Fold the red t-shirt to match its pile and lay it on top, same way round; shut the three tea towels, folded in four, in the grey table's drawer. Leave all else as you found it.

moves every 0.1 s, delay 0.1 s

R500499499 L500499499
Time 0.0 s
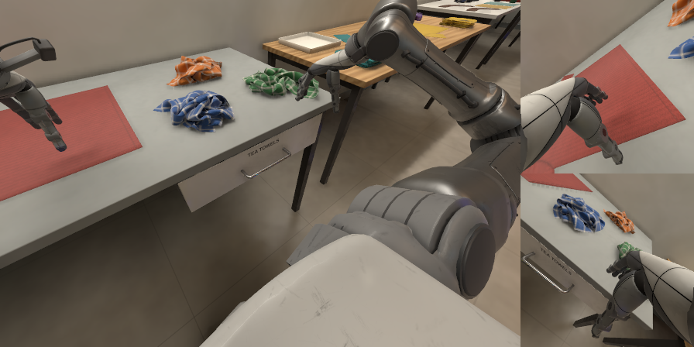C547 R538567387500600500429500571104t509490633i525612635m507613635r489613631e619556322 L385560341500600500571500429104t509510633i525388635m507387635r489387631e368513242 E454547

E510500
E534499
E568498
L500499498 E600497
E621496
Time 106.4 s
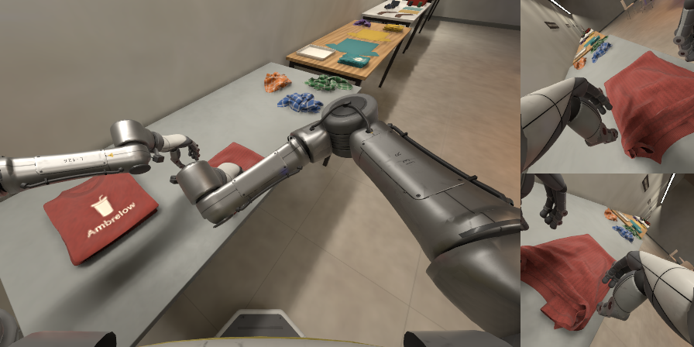C549 R472628352504600509537490592042t514522634i525580635m507580635r489580631e545556335 L431628384506600508443510419041t514478634i525420635m507420635r489419632e358558294 E500549

R524497532498501501500e525491503 L524496532499499501500t500501500e526501534
R526497535499502501500e525490502 L526496534499498501500
R526497534499502501500e524493501 L526496533499499502500
R526497533498501501500e525495500 L526497532499499502500
R525497532498501501500e523496499 L526497532499499501500
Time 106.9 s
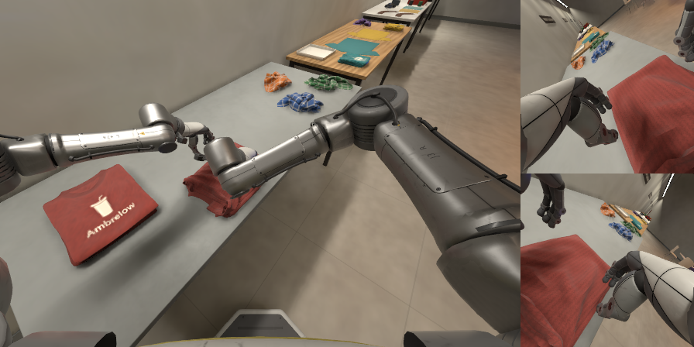C549 R485627370503600505540494592043t514521634i525580635m507580635r489581631e558552336 L443627401503600504444505417043t514478634i525420635m507420635r489419632e373558311 E500549

R525498532499502501500e518498499 L526497532499499501500
R525500531499502501500e516498499 L525499532499499502500
R525502531499503501500e513499499 L525502531
R525504531499504501500 L525504531500501501500
R524511530499505501500 L524511530500501501500
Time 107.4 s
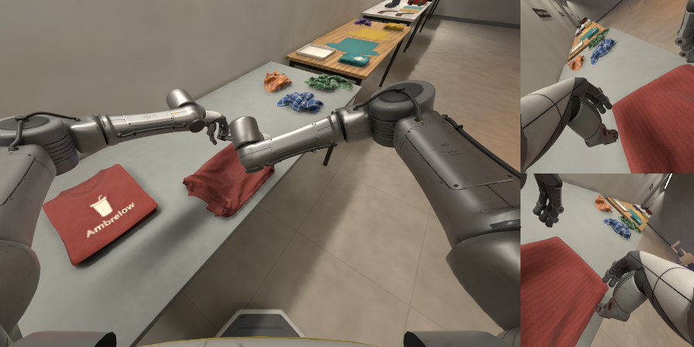C549 R497628387501600501544498590043t514521634i525580635m507580635r489581631e566551335 L456628418502600501444502417043t514478634i525420635m507420635r489419632e393559325 E500549

R523517528499506501500 L522517528500501502500
R519517523500505501500 L518517522500501502500
R514513515500503501500 L514512516500501501500
R507506507 L507506507
hold
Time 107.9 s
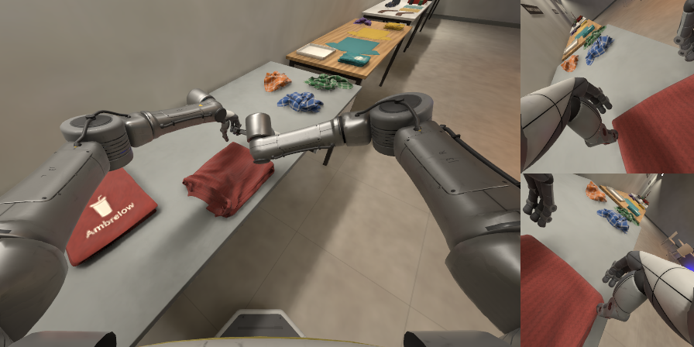C549 R505636397500600499551501586043t514521634i525580635m507580635r489581631e567556334 L464636429500600499442500418043t514478634i525420635m507420635r489419632e412564331 E500549

hold
hold
hold
hold
hold
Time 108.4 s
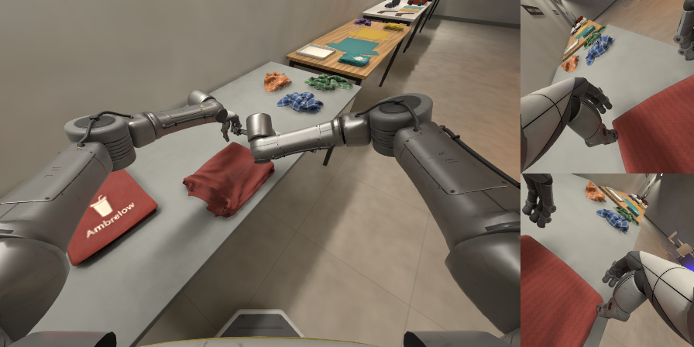C549 R506636398500600500550500586043t514521634i525580635m507580635r489581631e568556334 L464636429500600500443500418043t514478634i525420635m507420635r489419632e412564331 E500549

R500499499
hold
L500499498
L500499498
hold
R501501500t500503500i500497500m500497500r500497500 L501500498t501496500i500503500m500503500r500504500
R502503500500501500500i500499500m500499500r500496500 L501503499t500497500i500501500m500501500
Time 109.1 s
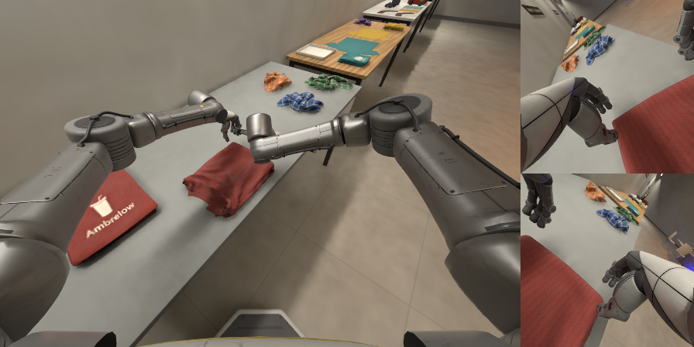C549 R506636398500600500550500586042t514522634i525580635m507580635r489580631e567556334 L464636429500600500443500418041t514478634i525420635m507420635r489420632e412565331 E500549

R503507501t501511498i499495499m500497499 L502506501t501489498i499506499m500503499
R504510502500501500500t500501500i500498500m500498500e494506500 L503509503t500499500i500502500m500502500
R504512503501501500500t500502500i500498500m500499500 L503512503t500496499i500502500r500501500
R504512503501502500500t500510498i500494499m500497499 L503513503t501489497i500506499m500504499
R504511502t499498500i500501500m500501500 L502511502t500501500i500500501m500500501
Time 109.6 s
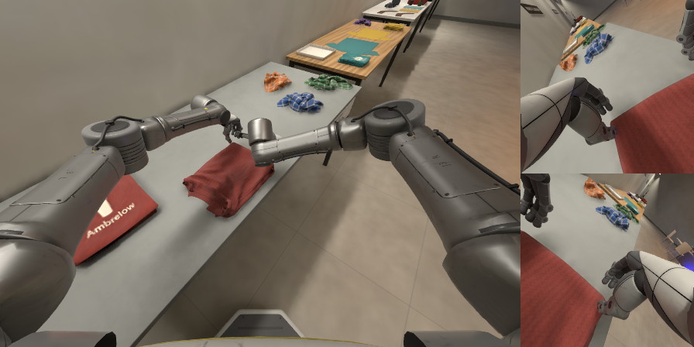C549 R507642400500600500553500585030t515530633i525575635m507576635r489577631e566560334 L466642432500600500442500418027t516468633i525426635m506424635r489424631e420569332 E500549

R503508501t500505499i500497500m500498500 L502507501t499506502i500498501m500500501
R502505500t499493502i500503501m500500501 L502504499
Lt499504501
hold
hold
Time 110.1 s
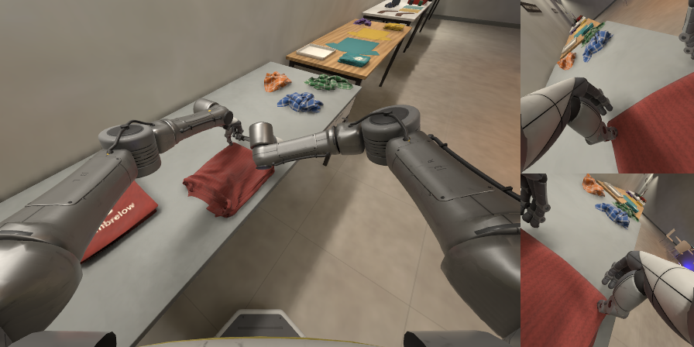C549 R508645400500600500553500585034t514526634i525576635m507576635r489577631e566562333 L466645433500600500443500418034t514475635i525424636m506424636r489424631e424570332 E500549

R501499499
hold
L500497496
L499496496
hold
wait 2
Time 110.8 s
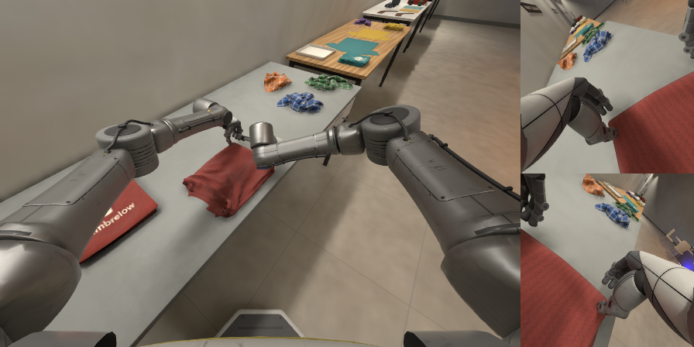C549 R508645400500600500553500585034t514526634i525576635m507576635r489577631e566562333 L466645433500600500443500418034t514475635i525424636m506424636r489424631e423570332 E500549

R500500499 L501500497
R500503499 L501503497
R500505499 L501507497
R501506499 L500508497
R501506499 L500506496
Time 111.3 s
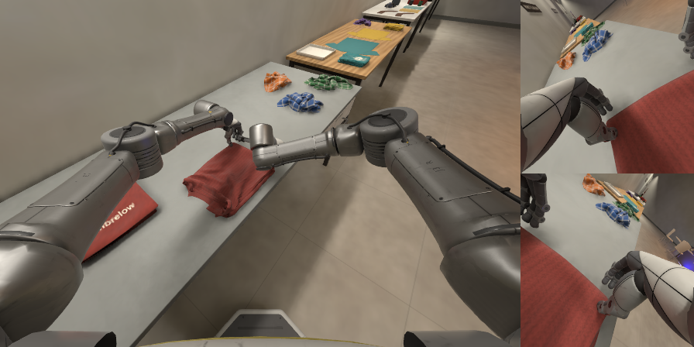C549 R508647400500600500553500585034t514526634i525576635m507576635r489577631e565563333 L466648433500600500443500418034t514475635i525424636m506424636r489424631e426572332 E500549

R501505498 L500504496
R500505498 L500504496
R500505499 L500505496
R500505499 L500504496
L500502496
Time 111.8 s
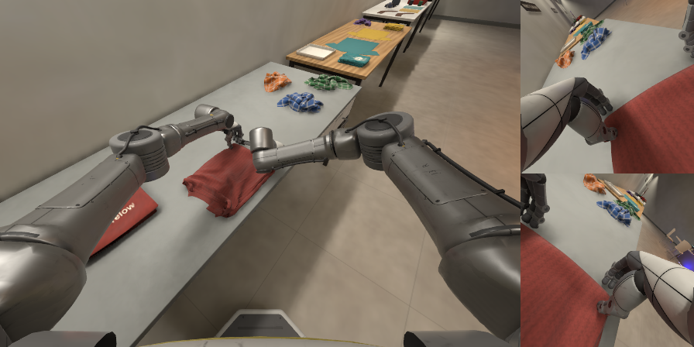C549 R508650400500600500553500585034t514526634i525576635m507576635r489577631e565566333 L466651433500600500443500418034t514475635i525424636m506424636r489424631e429574331 E500549

R501501499
L500499496
hold
L500499496t500500499
R500500499 L500499496
